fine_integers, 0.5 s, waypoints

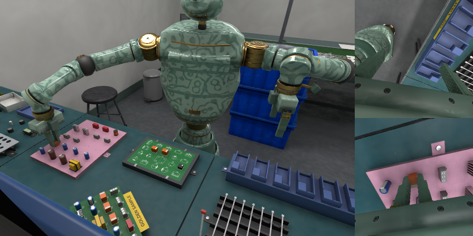R 513 -520 17, 0 1 -100, -97 23 0, 15. L 405 311 171, -1 0 -100, 100 1 -1, 110. Base. Camera 1070 101 574, -82 -17 -54, -21 98 2
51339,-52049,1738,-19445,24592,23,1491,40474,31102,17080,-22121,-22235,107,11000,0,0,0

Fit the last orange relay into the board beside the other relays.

51314,-51680,4445,-19891,24270,-101,983,40454,31105,17084,-22123,-22237,106,11000,-11,-6,-1
